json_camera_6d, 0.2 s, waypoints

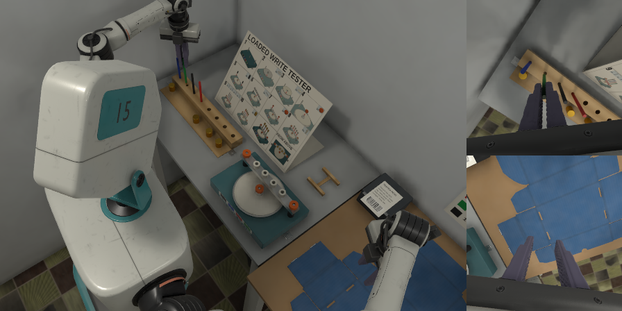R 327 283 970, -2 55 84, 11 83 -54, 40. L -180 -337 1448, -1 55 83, 99 12 -7, 7. Base. Camera 1997, 2 -56 -83
{"right": {"position": [0.327, 0.283, 0.970], "rotation": [0.993, -0.083, 0.079, 0.112, 0.832, -0.544], "gripper": 0.040}, "left": {"position": [-0.180, -0.337, 1.448], "rotation": [0.140, -0.823, 0.551, 0.990, 0.125, -0.066], "gripper": 0.007}, "base": [0.000, 0.000, 0.000]}

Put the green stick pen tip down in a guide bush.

{"right": {"position": [0.327, 0.283, 0.970], "rotation": [0.993, -0.083, 0.079, 0.113, 0.832, -0.543], "gripper": 0.040}, "left": {"position": [-0.184, -0.353, 1.414], "rotation": [0.141, -0.823, 0.550, 0.990, 0.127, -0.064], "gripper": 0.005}, "base": [0.000, 0.000, 0.000]}
